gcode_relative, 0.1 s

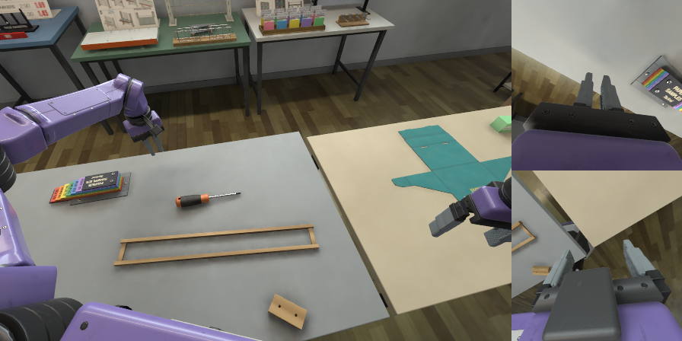R 380 -360 1019, 0 0 -100, 0 -100 0, 94. L 571 438 906, -1 0 -100, -73 68 1, 18. Base. Camera 124 13 1449, 61 12 -79, 19 -98 0

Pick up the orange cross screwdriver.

T2 G91 G1 X-1.2 Y-1.3 Z1.0 A-0.3 B0.2 C0.5 S18.1
